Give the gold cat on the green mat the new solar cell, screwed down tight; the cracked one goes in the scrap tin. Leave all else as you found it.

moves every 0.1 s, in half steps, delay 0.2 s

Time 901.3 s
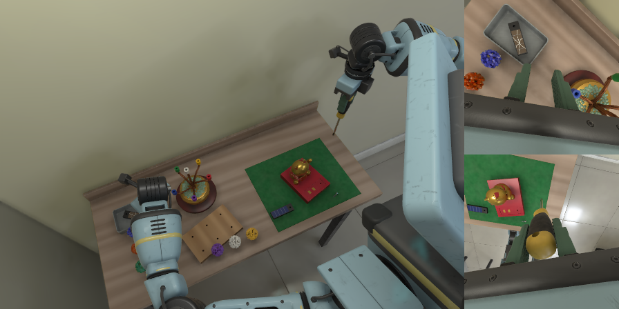C558 R574678394501600498569501572033e649639386 L423717341466590529566500575033e465670253

L563476503502536501500
L563478503504538501500
L565480503504538501500
L566486501502536501500
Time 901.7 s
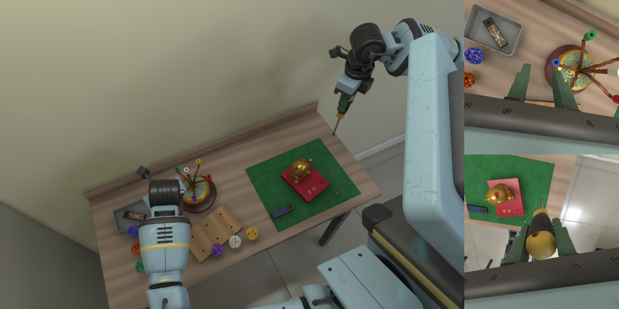C558 R574678394501600498569501572033e649639386 L437711342475589539585500553033e466666246

L566490501502536501500
L566494501503536499500
L566496501503536499509
L564500501502538501500
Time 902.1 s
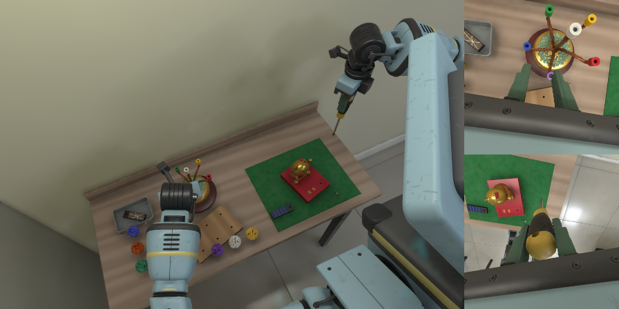C558 R574678394501600498569501572033e649639386 L452708342486587547596501527033e467664241

L566504501504538500500
L566508501503536499500
L566510500503536499500
L566514500503538499500
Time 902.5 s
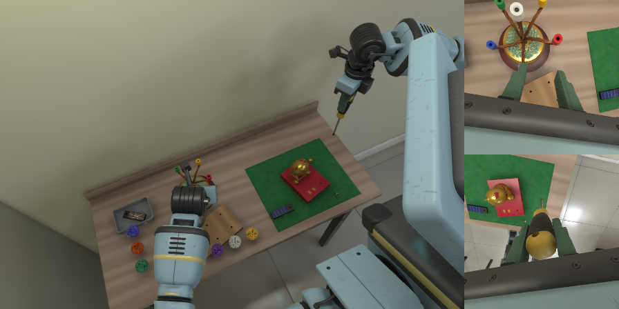C558 R574678394501600498569501572033e649639386 L466708342500586551600500499042e468662238

L565518499503536499500
L566522500503536499500
L567524498503536499500
L567528498503538499500
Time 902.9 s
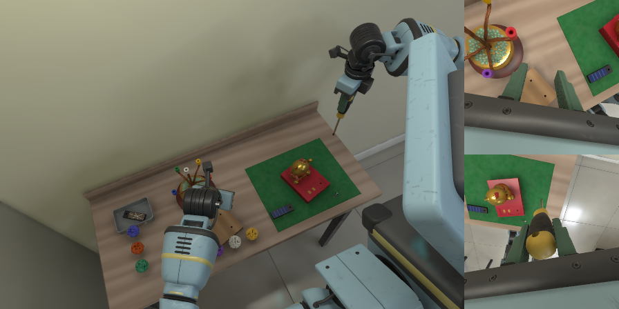C558 R574678394501600498569501572033e649639386 L481712342515585550596500472042e468663238

L567532498503538499500
L567534498503536499500
L567536498503536499500e496518522
L567536498503536497500e496518526
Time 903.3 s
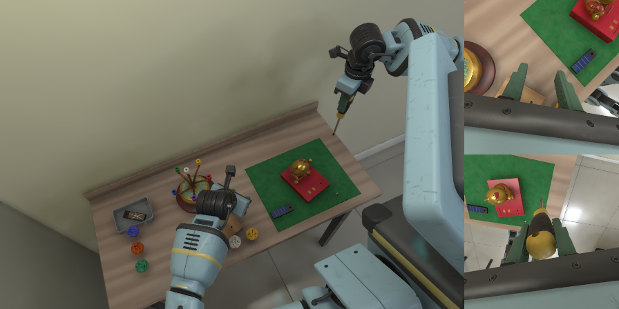C558 R574678394501600498569501572033e649639386 L496718342529584546584500446042e467666240

L565534497501536496500e497522531
L564536494501538498500
L564538494501538498500
L564540494501536498500
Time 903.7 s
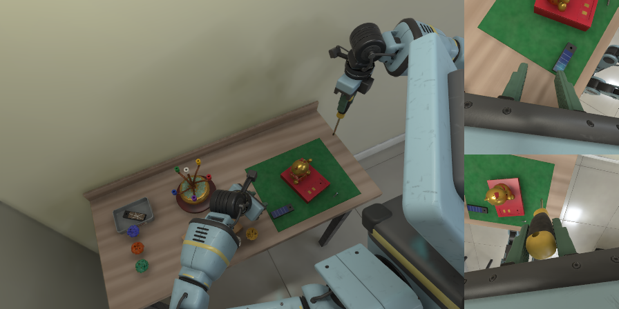C558 R574678394501600498569501572033e649639386 L511726341542583537566500425042e466670246

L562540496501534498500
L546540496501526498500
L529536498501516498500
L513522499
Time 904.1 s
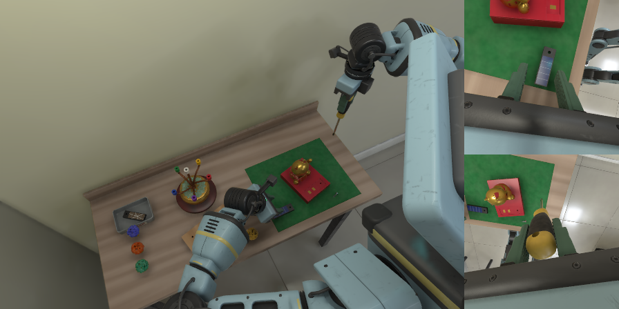C558 R574678394501600498569501572033e649639386 L524735340552582525543500410042e467678255

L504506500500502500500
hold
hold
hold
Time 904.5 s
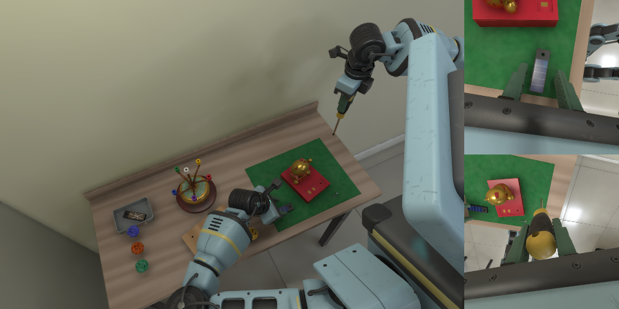C558 R574678394501600498569501572033e649639386 L527738339554581523539500408042e467681258

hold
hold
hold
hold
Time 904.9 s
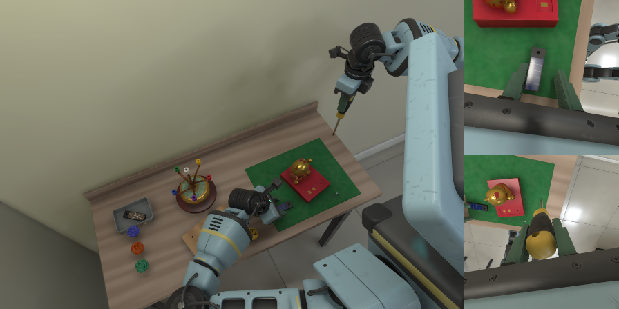C558 R574678394501600498569501572033e649639386 L527738339554581523539500408042e467681258

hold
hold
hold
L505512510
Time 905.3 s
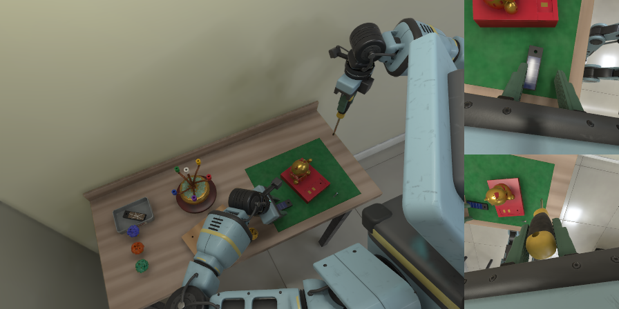C558 R574678394501600498569501572033e649639386 L527738339554581523539500408042e467681258

L511524521
L510528519
L507526511
L503524503
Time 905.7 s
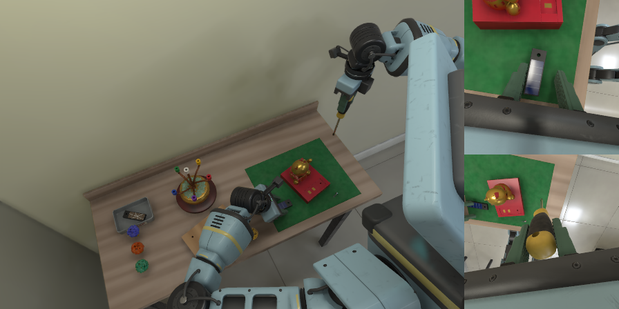C558 R574678394501600498569501572033e649639386 L528742342554581523539500408042e468683260

L500522500
L500512500
hold
L500500500500498500500
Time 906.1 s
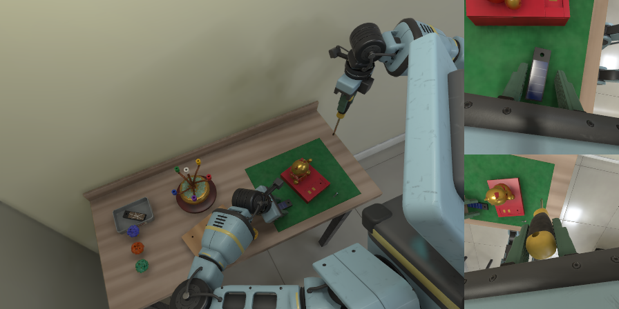C558 R574678394501600498569501572033e649639386 L529747343554581523539500408042e469686262

L500500500500498500480
hold
hold
hold
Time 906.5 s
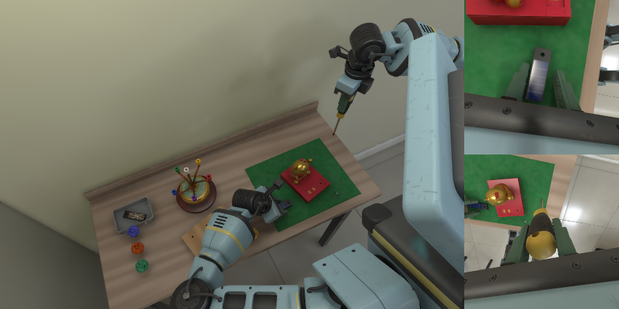C558 R574678394501600498569501572033e649639386 L529747343553581523540500408031e469686262

L501500498500500500494
hold
L500500500
hold
hold
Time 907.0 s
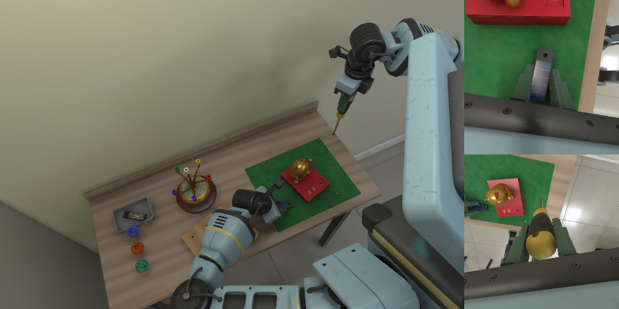C558 R574678394501600498569501572033e649639386 L529747343554581523540500408025e469686262

L500478500
L502452501
L513434505500498500500e492474503
L531428508500494500500
L557452513500490500500
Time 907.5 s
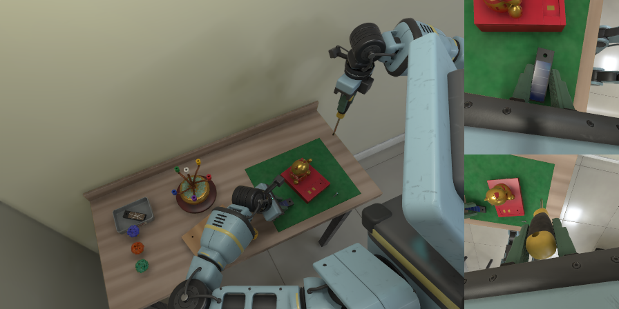C558 R574678394501600498569501572033e649639386 L529740343553581523540500408025e468684261

L580482520501486498500
L590500523501482498500
L590506521500482500500
L589508519500482500500
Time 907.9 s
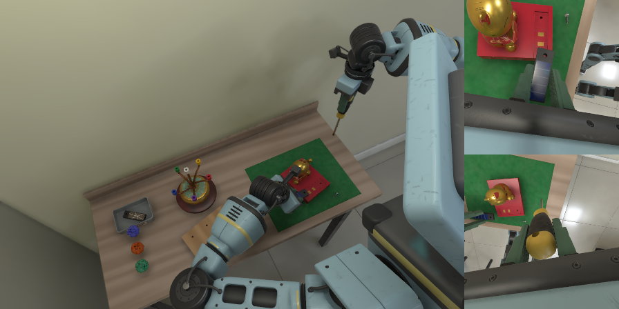C558 R574678394501600498569501572033e649639386 L543731347551581528548500412025e469684268

L583508519500482500500e533540566
L563512515500488500500e528530551
L539516510501492498500
L518512503
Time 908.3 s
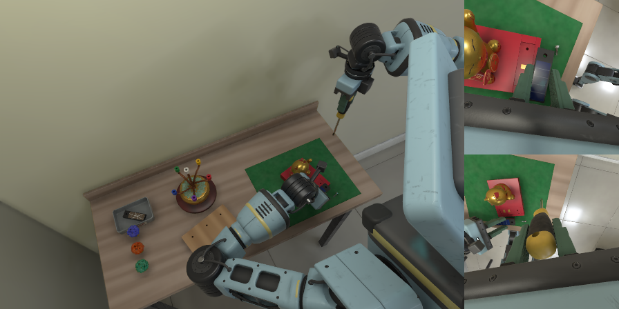C558 R574678394501600498569501572033e649639386 L561734351547581534559500419025e475693283

hold
hold
hold
L485502516502500501500
L474506529502498501500
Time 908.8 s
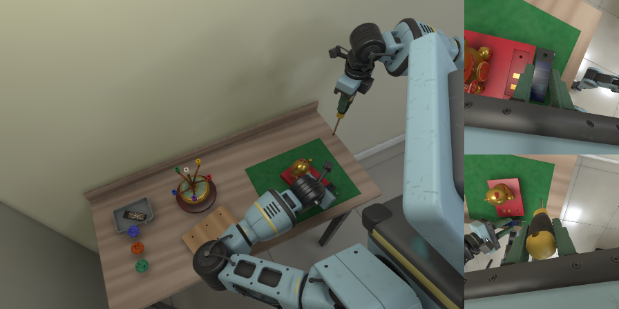C558 R574678394501600498569501572033e649639386 L565735352547581536561500421025e478697286

L473508532502498501500
L476510529504498501500
L485512518506498502500
L493514506
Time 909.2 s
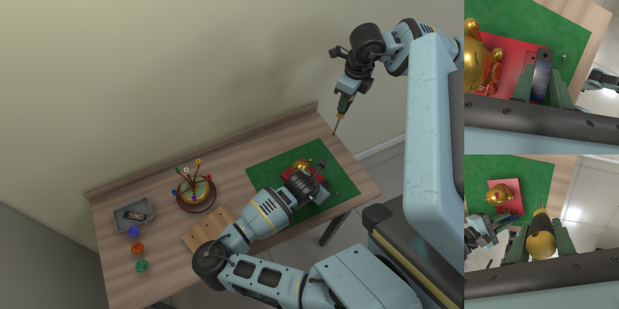C558 R574678394501600498569501572033e649639386 L561737357546581537562501421025e478696286

L499510502504500501500
L500504500502500501500
hold
hold
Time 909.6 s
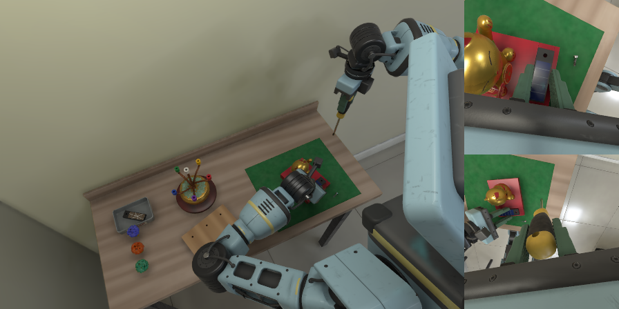C558 R574678394501600498569501572033e649639386 L559739359545580540562504422025e478697285

L500502500
L501506503
L501510503
L502510501
L501510498
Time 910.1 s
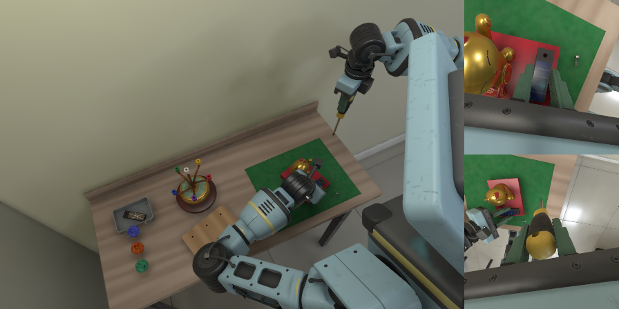C558 R574678394501600498569501572033e649639386 L559740359545580540562504422025e478698285

L500500500
hold
L500500500
hold
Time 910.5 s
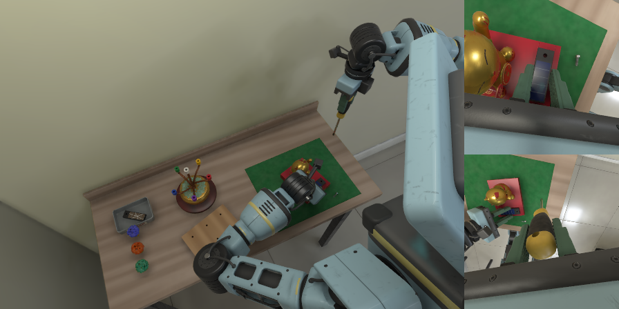C558 R574678394501600498569501572033e649639386 L559741359545580540562504422025e478698285

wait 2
L501500498
L500500496
L498502493
hold
L500504496496500499500
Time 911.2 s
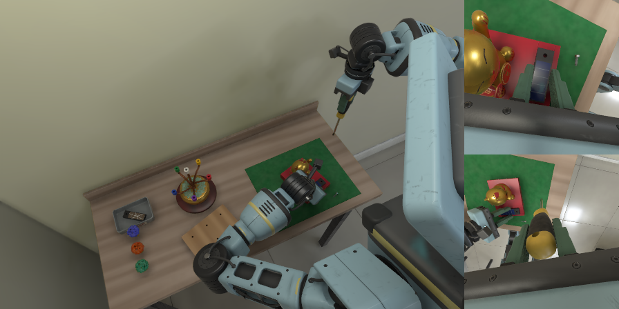C558 R574678394501600498569501572033e649639386 L559741359545580540562504422025e478698285

L500508496493500497500
L499508497492500499500
L499506497
hold
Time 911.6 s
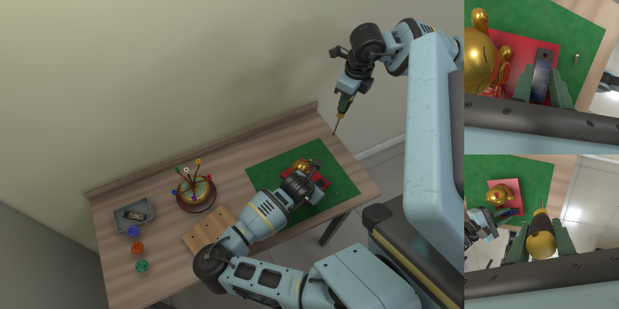C558 R574678395501600498569501572033e649639386 L559741359546580539562502422025e478698285

hold
L500500500500500500500
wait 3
L500500500500500500511
hold
hold
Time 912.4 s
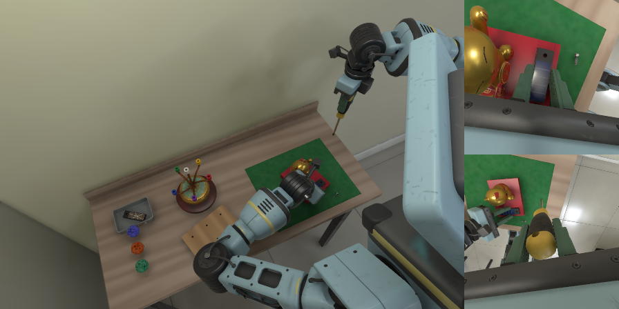C558 R574678394501600498569501572033e649639386 L559742359546581537562501422025e478698285

hold
L501492498497500501500
L501468498
L507456498493498506488
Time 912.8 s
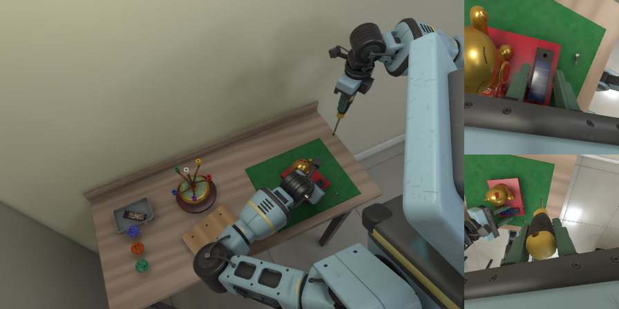C558 R574678394501600498569501572033e649639386 L559741359546581537562501422036e478698285

L520466497485496516500
L534484496478494524500
L536500496477494528500
L534508496477496528500
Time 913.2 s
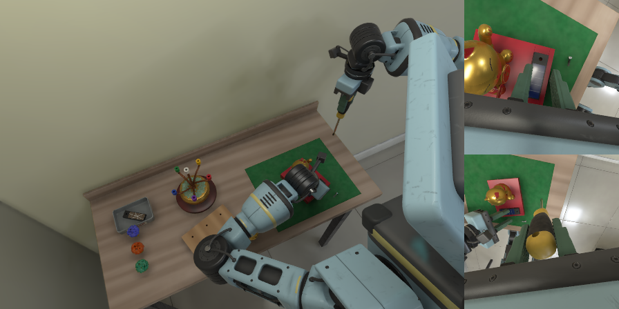C558 R574677394501600498569500572033e649639386 L561735358540585533563500422024e480695292

L533510493477496528500
L533510493477494528500
L534510494475494527500
L534510494475494527500
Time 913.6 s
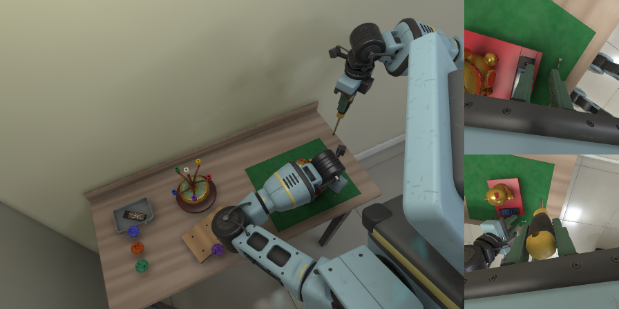C558 R574678394501600498569500572033e649639386 L568736357521596518566500425024e491694310

L534514494475496527500e571482561
L530522494479496522500e560474551
L519530496486496514500e540482530
L508530497493498508500e521498512
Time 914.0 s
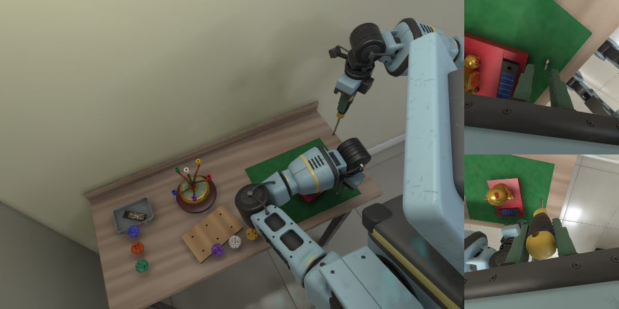C558 R574678394501600498569501572033e649639386 L576738356500600499569499428024e506691325

L503518499
hold
hold
hold
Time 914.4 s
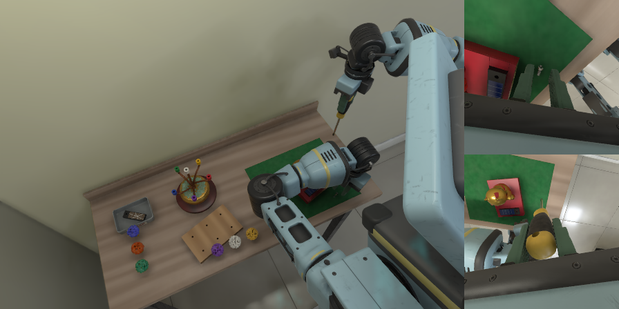C558 R574678394501600498569501572033e649639386 L578744355492599492570500429024e512690329

L501512503500502500500
L500524504500504500500
L501526503500504500500
L502520501
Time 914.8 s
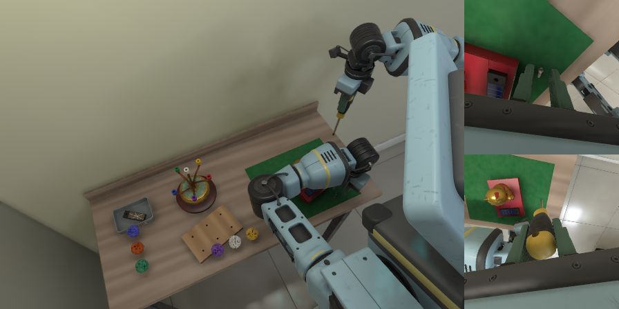C558 R574678394501600498569501572033e649639386 L579745355492599492570499428024e513690329

L500512500
hold
hold
L500500500500500500476
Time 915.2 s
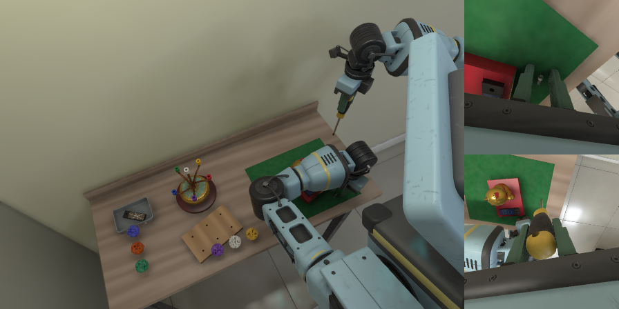C558 R574678394501600498569501572033e649639386 L579749356492599492569499427024e513692329

hold
hold
hold
hold
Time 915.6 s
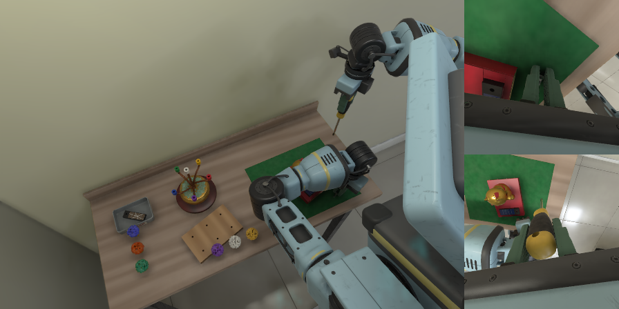C558 R574678394501600498569501572033e649639386 L579749356492599492569499427008e513692329

hold
L502474501
L500450500503500497500
L492444499511498489500
L486452497518494481500
L482468497522494476500
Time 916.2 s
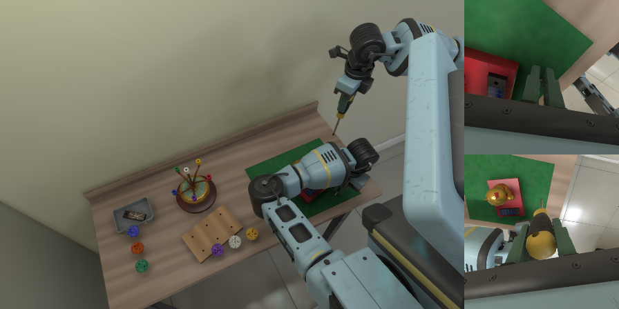C558 R574678394501600498569501572033e649639386 L579744356493600493569500427008e512690329

L482486497524494477500
L482496497524494477500
L482498497524492475500
L481498499526492476500
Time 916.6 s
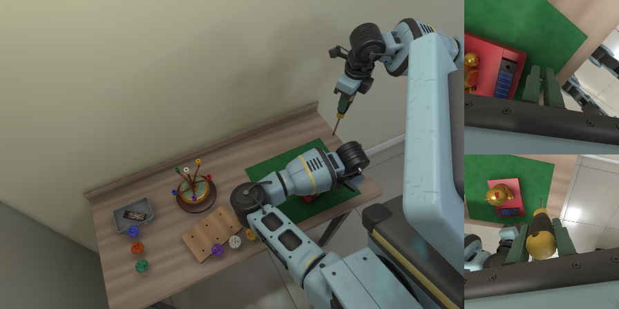C558 R574678394501600498569501572033e649639386 L575736355509599509572500430008e500689321

L481498499526494478500
L482496497526494478500
L482496497527494478500
L480496497527494478500
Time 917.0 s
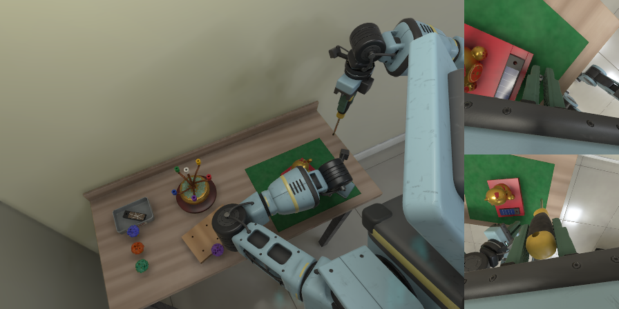C558 R574678394501600498569501572033e649639386 L571736355525593528576500435008e488693307

L479496499527494478500
L479496499527494478500
L480496497527494478500
L478494496527494478500
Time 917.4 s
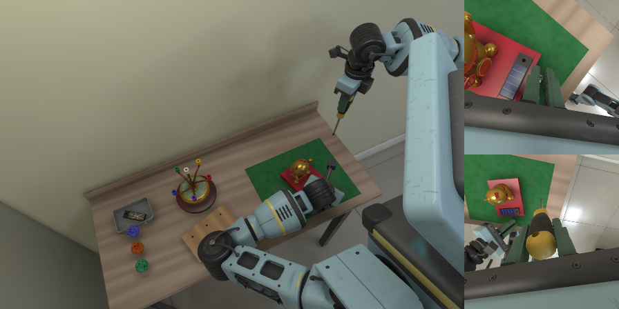C558 R574678394501600498569501572033e649639386 L567735354537579548579500438008e480697290

L477494498529492481500
L478496496529494481500
L481496495527494480500
L484500496521496484500e510526433
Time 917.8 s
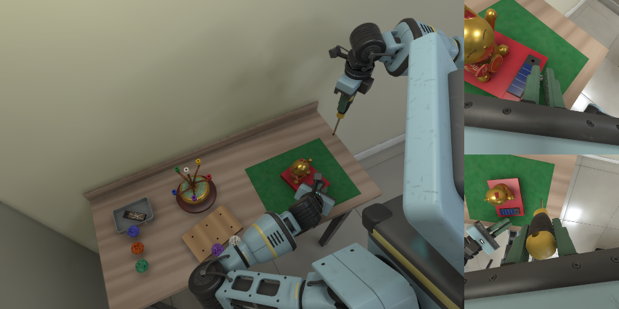C558 R574678394501600498569501572033e649639386 L562734354545561565582500443008e476700272

L488504498514496490500e519534445
L494504500508498497500e515524467
hold
L500500500
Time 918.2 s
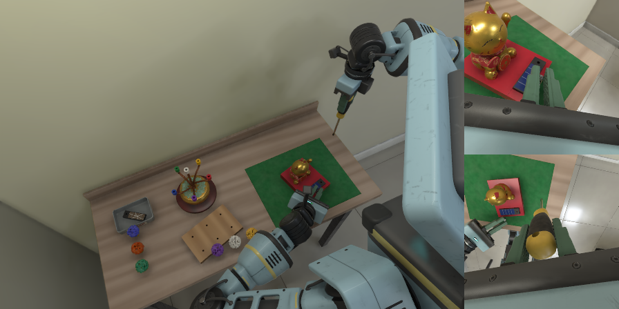C558 R574678394501600498569501572033e649639386 L558733353549544575584499446008e477704258

hold
L501500503
L512500519502498501500
L523498536e529542530
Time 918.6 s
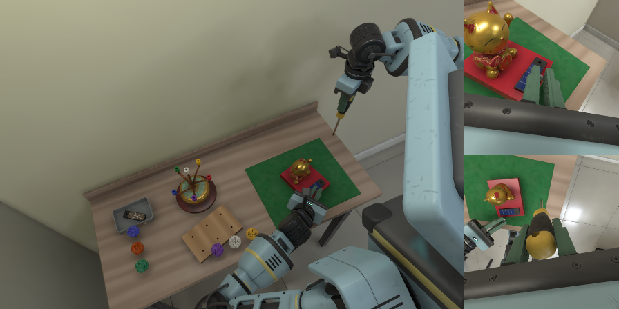C558 R574678394501600498569501572033e649639386 L558733353549543576584500446008e478705256

L528498545501498503500e540554535
L528500545500498504500e545554534
L521504534e538542523
L512508519502500501500e526526510
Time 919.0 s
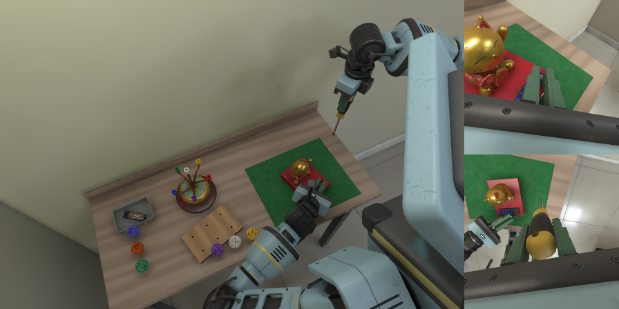C558 R574678394501600498569501572033e649639386 L563733361548543577585502447008e483713262

L503506508e512512502
hold
L500500500
hold
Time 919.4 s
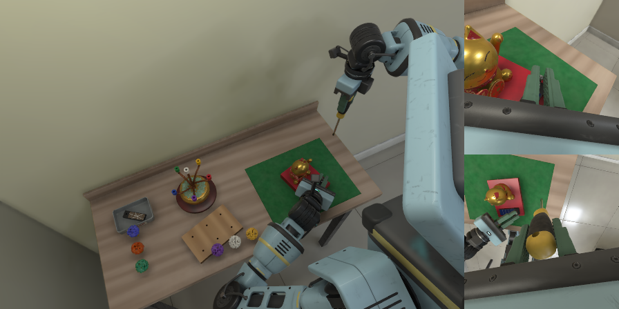C558 R574678394501600498569501572033e649639386 L565734365547543577585503447008e489719265

hold
L502504501
L502510501e510510495
L500512500e512512490
L499512497e512510490
L500500500e499498502
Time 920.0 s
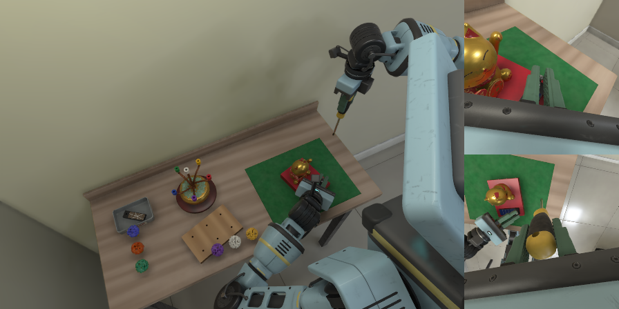C558 R574678394501600498569501572033e649639386 L565735365547543577585503447008e490720265

Le495496509
hold
hold
hold
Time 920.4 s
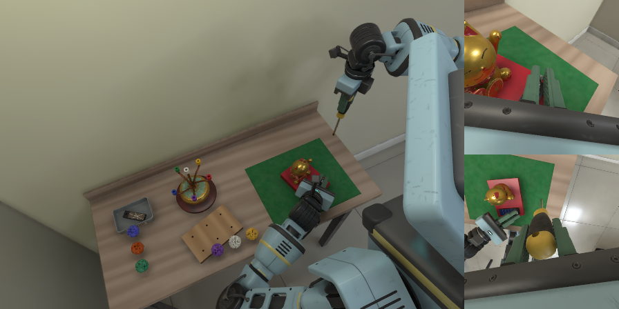C558 R574678394501600498569501572033e649639386 L566736365547543577585503447008e491721264

hold
hold
L499500502
L499500502500502500500e505504498
L500504500e511508493
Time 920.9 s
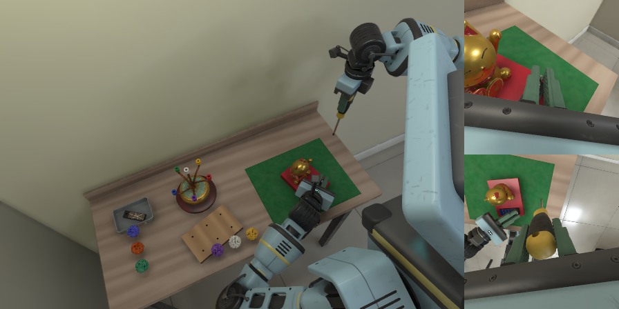C558 R574678394501600498569501572033e649639386 L565736365547543577585503447008e490721264

L500508500e512510492
L500500500e500500500
hold
hold
